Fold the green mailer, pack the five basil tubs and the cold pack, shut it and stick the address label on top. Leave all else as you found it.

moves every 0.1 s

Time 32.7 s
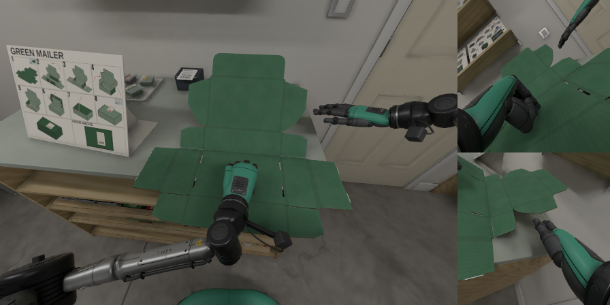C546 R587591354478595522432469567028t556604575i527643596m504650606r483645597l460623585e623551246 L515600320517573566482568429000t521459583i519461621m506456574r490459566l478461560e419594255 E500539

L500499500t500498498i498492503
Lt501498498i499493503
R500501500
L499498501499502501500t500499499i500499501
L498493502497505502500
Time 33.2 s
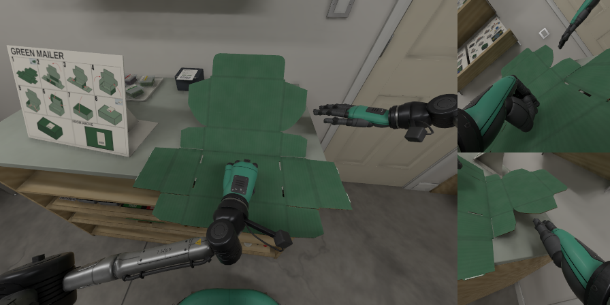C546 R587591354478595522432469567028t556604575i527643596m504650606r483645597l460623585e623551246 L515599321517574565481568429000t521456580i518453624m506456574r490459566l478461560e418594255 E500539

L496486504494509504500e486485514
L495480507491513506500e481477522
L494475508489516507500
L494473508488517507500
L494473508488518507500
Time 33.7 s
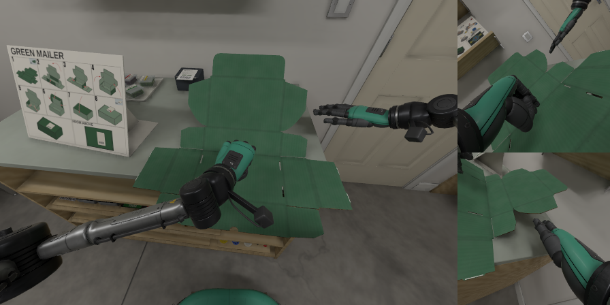C546 R587591354478595522432469567028t556604575i527643596m504650606r483645597l460623585e623551246 L513589323522585549457553427000t521456580i518454624m506456574r490459566l478461560e410582266 E500539

L495473508488518507500
L495473508488518507500
L495474508487517507500
L495476507488516507500
L496481505491513505500
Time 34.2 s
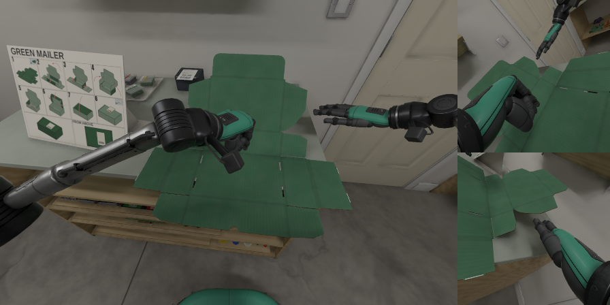C546 R587591354478595522432469567028t556604575i527643596m504650606r483645597l460623585e623551246 L510576326521595523430531436000t521456580i518454624m506456574r490459566l478461560e405565277 E500539

L498487503494508503500
L499495501497504501500
hold
hold
L500500500
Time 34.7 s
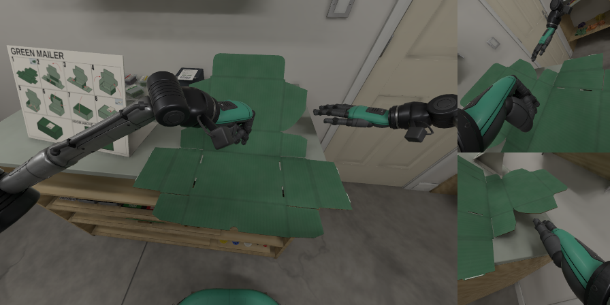C546 R587591354478595522432469567028t556604575i527643596m504650606r483645597l460623585e623551246 L509573327520597516424526440000t521456580i518454624m506456574r490459566l478461560e405561279 E500539

B497501499
B487502495
B472505488
B457508482
B448510479
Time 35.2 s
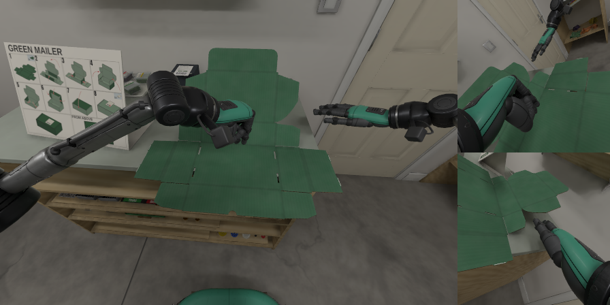C547 R587591354478595521432469567028t556604575i527643596m504650606r483645597l460623585e623551249 L509573326520597516424526440000t521456580i518454624m506456574r490459566l478461560e405561280 E500539

B444511478
B445511478
B451509480
B463507484
B478504490
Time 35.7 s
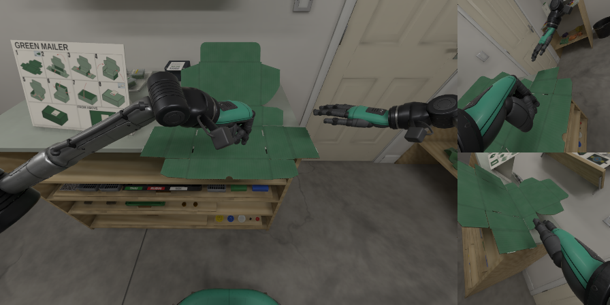C546 R587590354478595522432469566028t556604575i527643596m504650606r483645597l460623585e624551249 L509573327520596517424526440000t521456580i518454624m506456574r490459566l478461560e405562281 E500539

hold
hold
hold
hold
hold
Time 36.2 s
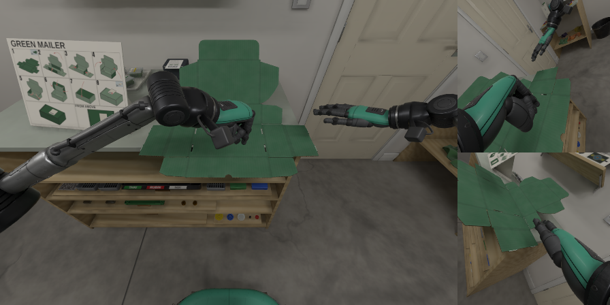C546 R587591354478595522432469567028t556604575i527643596m504650606r483645597l460623585e623551246 L509573327520597516424526440000t521456580i518454624m506456574r490459566l478461560e405561279 E500539

hold
hold
hold
Lt500500501i499496501
Lt500501516i498483504
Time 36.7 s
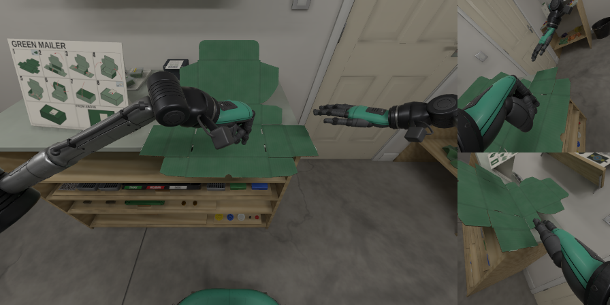C546 R587591354478595522432469567028t556604575i527643596m504650606r483645597l460623585e623551246 L509573327520597516424526440000t521456581i517453624m506456574r490459566l478461560e405561279 E500539

Lt497517537i497464505
Lt494544542i497453501l501500500
Lt495550527i499457496
Lt497539508i500471495
Lt500520498
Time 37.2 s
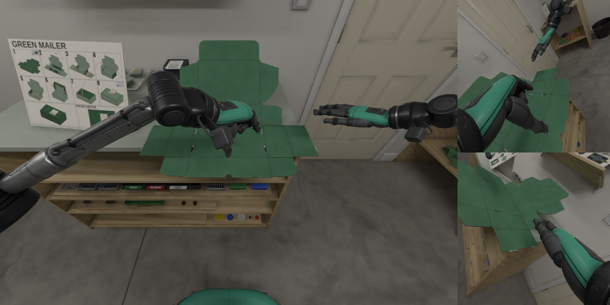C546 R587591354478595522432469567028t556604575i527643596m504650606r483645597l460623585e623551246 L509573327520597516424526440064t515507625i515400625m506456574r490459566l478461560e405561279 E500539

hold
hold
Rt502499500i500499501m500500499
Rt514489506i497493509m499488509r500495505l500499501
Rt523463523i493484516m499441519r501463522l500488510
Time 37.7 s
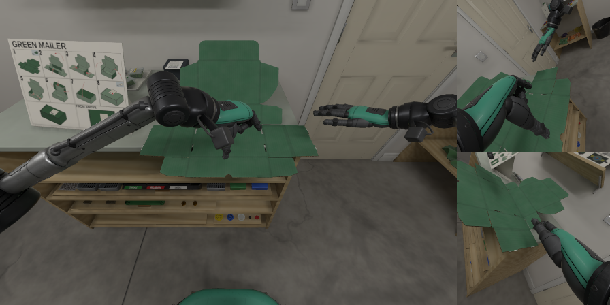C546 R587591354478595522432469567028t564598577i525640601m504642614r483641600l460622586e623551246 L509573327520597516424526440071t515512623i515396624m506456574r490459566l478461560e405561279 E500539

Rt510434540i490469523m501404492r505416512l509446518
Rt473413544i492469519m503413459r507405470l517421492
Rt440419528m502454453r506436449l516433464
Rt451447510m501489474r503479457l515471458
Rt469473498i499497501m500498493
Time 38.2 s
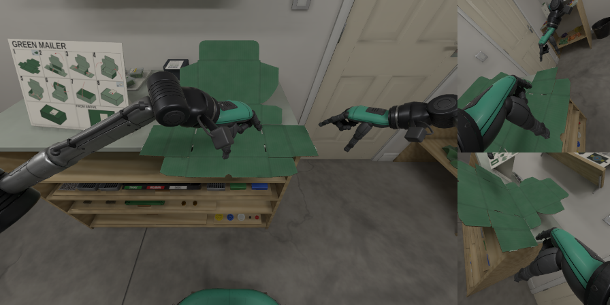C546 R587591354478595522432469567066t524494625i516606623m506544579r490540569l479539563e623551246 L509573327520597516424526440071t515512623i515396624m506456574r490459566l478461560e405561279 E500539

Rm500500495
Rt494496498l500500498
Rl500500499
hold
hold
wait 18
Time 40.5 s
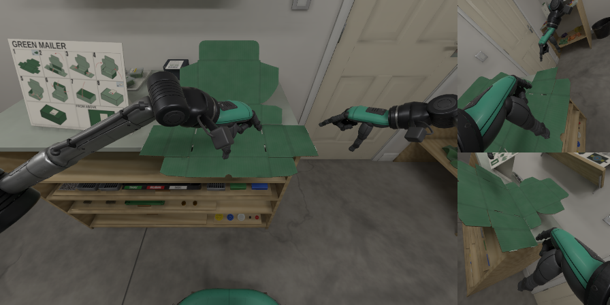C546 R587591354478595522432469567072t515488622i515606623m506544575r490540566l479539560e623551246 L509573327520597516424526440071t515512623i515396624m506456574r490459566l478461560e405561279 E500539

R489500496501503500500t500505502i500494502 L497500506500503501500
R476501491502506501500t500508502i500492502 L493502513499506502500
R462502484502509501500t500511502i500490502m500500499r500500499l500500499 L488504522498508504500
R453503480503512501500t500504500i500496500l501500500 L485505527498510505500
R452503480503512501500t500504500i500496500 L486504526498511505500
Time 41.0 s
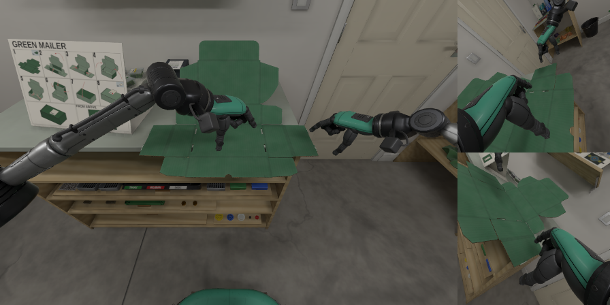C546 R573592349481594527441467574057t515498625i515596626m506544574r490540566l479539559e626546240 L505575335517598512417521448071t515512623i515396624m506456574r490459566l478461560e405559280 E500539

R455502482503510502500t500505501i500495501 L487504523498510504500
R458501484503510502500t500501500i500499500 L488504523498510504500
R458502484503510502500t500504500i500496500 L488505523498510504500
R458502484503510502500i500497498e494523504 L489504523499510504500
R455502483503511502500t500506496i500492491e489535507 L487505525499510505500
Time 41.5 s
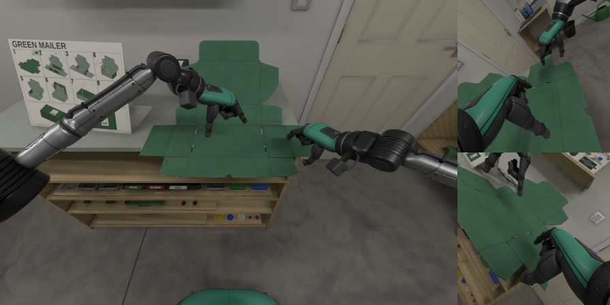C546 R550593339483592534456462581050t515502625i515590625m506544574r490540566l479539560e625550240 L498577347512599506407513464071t515512623i515396624m506456574r490459566l478461560e410556285 E500539

R451502481504513502500i500495493 L486506527498511505500
R448502480504514502500t500506490i500497492 L485506529498512505500
R447502480504514502500i500497492 L484506530498512506500
R450504481504513501500t499505491i500496492 L485507528498512506500
R455507482503512501500t500505492i501495493 L487510524498511505500
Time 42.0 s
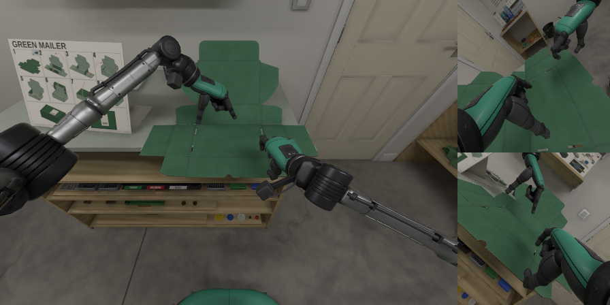C546 R524595329489589543478455587037t515511614i515581612m506544574r490540566l479539560e610578246 L490580362503600501401503485071t515512623i515396624m506456574r490459566l478461560e423551292 E500539

R468513487502509501500t500504498i500497500e465533507 L491518517499507503500
R483519493t500500499i500500499 L495528508500503502500
R494524499501501499500t500501500i500498499 L498534502
R498526501t500507499i501493497m500500498r500500498l500500498 L500535500
R500521504t501513498i502488497m500500497r500500497l500500497 L500530500
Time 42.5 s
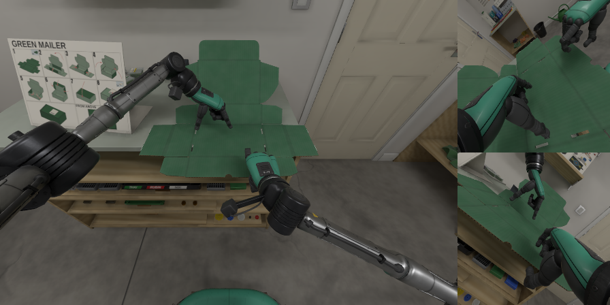C546 R515605326492588546485453587030t515515610i516576608m506544573r490540565l479539559e599588246 L487594367500600500400500491071t515512623i515396624m506456574r490459566l478461560e429553293 E500539

R500512507t501500497i500502499m500500501r500500501l500500501 L500522500
R500505510t500496497l500500502 L500515500
R500501512l500500502 L500511500
R501500511 L500508500
R501499509t500499500 L500506500
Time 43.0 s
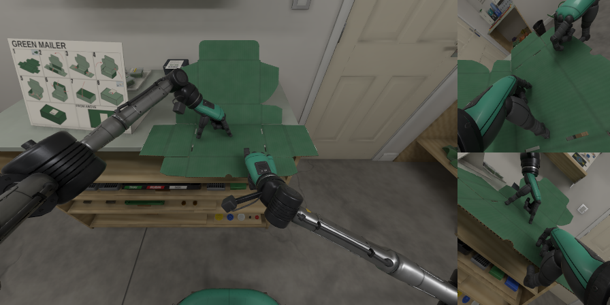C546 R515609331492589546485453587030t516516607i516578607m506544574r490540566l479539560e598588247 L488602367500600500400500491071t515512623i515396624m506456574r490459566l478461560e430557292 E500539

R500499505
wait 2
Li501498499
hold
Li501497499
R500499499 Lt500499500
R500499498 Lt499499500
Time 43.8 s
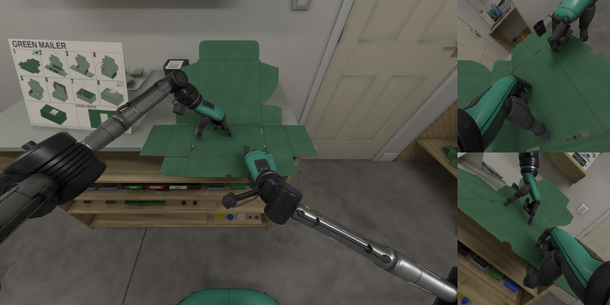C546 R515608332492588546485453587030t516516607i516578607m506544574r490540566l479539560e598588248 L488602367501600500400501491072t515513623i515395624m506456574r490459566l478461560e430557292 E500539

Li501497499
R500500500 Li501497499
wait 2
L500505499
L500508499
L500511499t500499500
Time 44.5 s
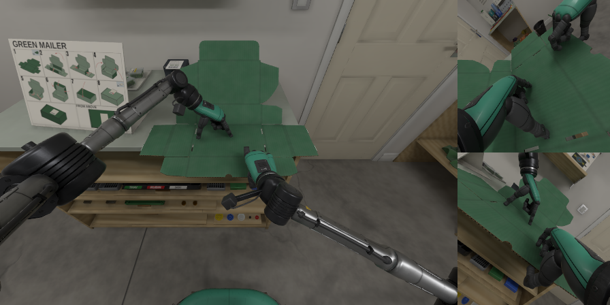C546 R515608332492588546485453587030t516516607i516578607m506544574r490540566l479539560e598589248 L488603367501600501400501491073t515513623i515394624m506456574r490459566l478461560e430557293 E500539

L500513500499501501500
L500514500
L500515500t500498500
L500516499t500497500
L500517499t500496500
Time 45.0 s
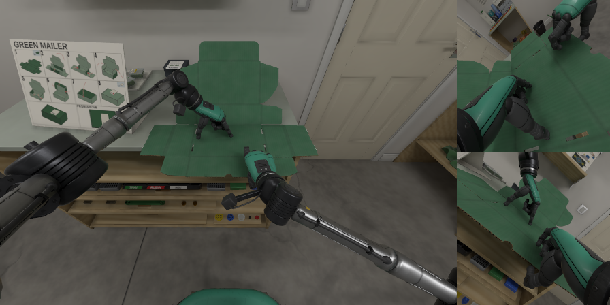C546 R515608332492588546485453587030t516516607i516578607m506544574r490540566l479539560e598589248 L488603368501600501400501491074t515514622i515394624m506456574r490459566l478461560e431557293 E500539

Lt500493502
hold
hold
hold
R500493504498500500500
R500484507496500500500e499494513
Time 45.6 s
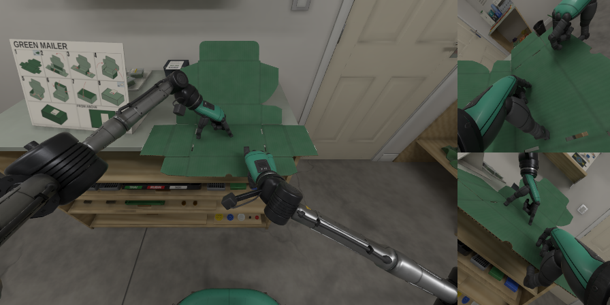C546 R515607332492589546485454587030t516516607i516578607m506544574r490540566l479539560e598588249 L488603368501600501400501491073t515513622i515394623m506456574r490459566l478461560e431557293 E500539

R501475513493500499500e496491522 Lt501494502i502499500
R501469519492500499500e492490528 Lt501494501
R500469525491500499500 Lt501495501
R500474531492500498500
R501482537493500498500t499502499
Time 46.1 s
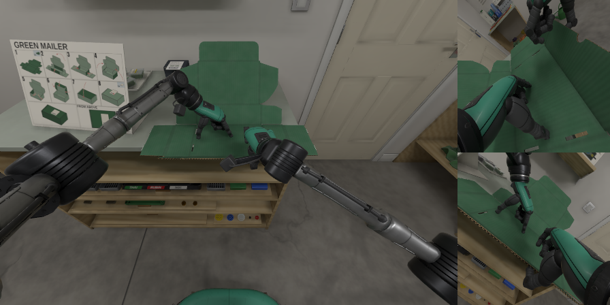C546 R514594341494594534484466593032t516514608i516578607m506544574r490540566l479539560e593584263 L488603368500600501400501491073t515513622i514393623m506456574r490459566l478461560e431557294 E500539

R501490541493501499500t499503499 Li503500500
R501501542494501500500t499503499
R502509540495500500500 Lt501495501
R502514533496500499500t499502499 Li503501501
R502517525497500499500
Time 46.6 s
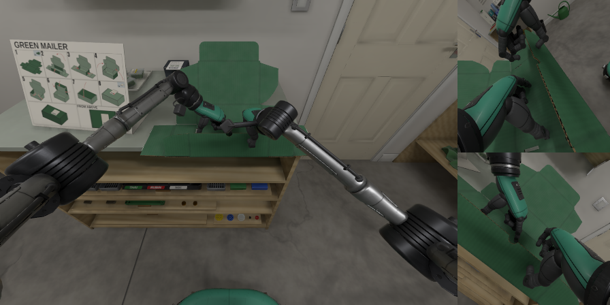C546 R515593358496597524483475596030t517516607i516578607m506544574r490540566l479539560e585580273 L488603368500600501400501491073t515513622i515393623m506456574r490459566l478461560e431557294 E500539

R502518520497500499500 Li503502501
R502518517t498501499 Li503502501
R502516514498500500500
R502517512 L500518500i504503502
R502517511
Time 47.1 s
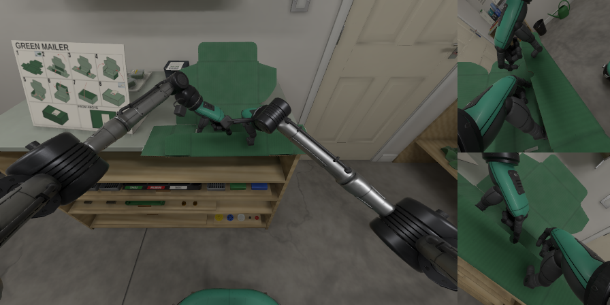C546 R514597364496598520483479596030t516516607i516578607m506544574r490540566l479539560e582580276 L488603369500600501400500491073t513513622i514392623m506456574r490459566l478461560e431557295 E500539

L500519501t503495501i505504502
Rt499500500 Lt504495501i505504502
R502513507
R502509504e505500498 Li505504502
R502504499502501500500 Lt504495501i505505502
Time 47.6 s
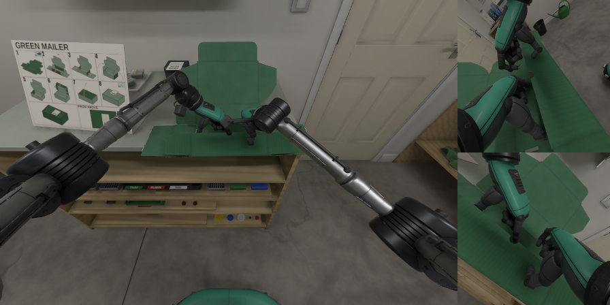C546 R514597364496598520483480596030t515516607i516578607m506544574r490540566l479539560e582579276 L488603369500600502400500491074t514513622i515393623m506456574r490459566l478461560e432557294 E500539

R502495490503501500500 Li505505502
R502487480505500501500
R501484473506500501500t500499500
R501485470507500501500
R501482473507500501500t500499500 L499518498i503504502
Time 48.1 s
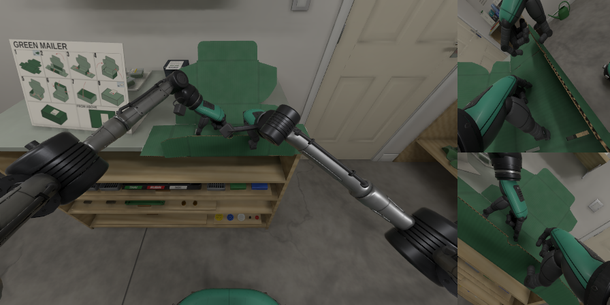C546 R515590352495596529484470594030t515516607i516578607m506544574r490540566l479539560e588581270 L488603368501600501400501491074t516514622i517394624m506456574r490459566l478461560e431557293 E500539

R501478478506500501500 Lt501494502i502504502
R501477488501500500500t501499500
R501479496496500500500t501500500 Li502505502
R501487501 Lt501493502
R501496502497500499500 Li502505502
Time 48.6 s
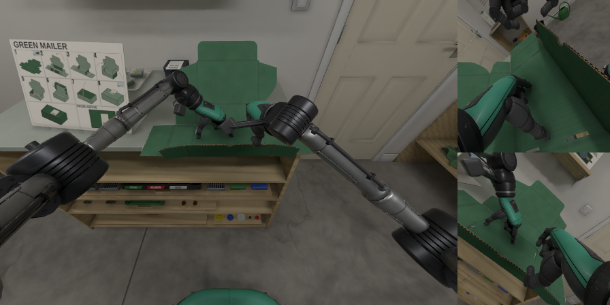C546 R515579345494595531484468593030t516516607i516578607m506544574r490540566l479539560e590580270 L488603368501600501400501491074t516514622i516394624m506456574r490459566l478461560e431557293 E500539

hold
Lt500494501
Lt500493502
hold
R500502503
R500503505 Li502505502
Re503498500
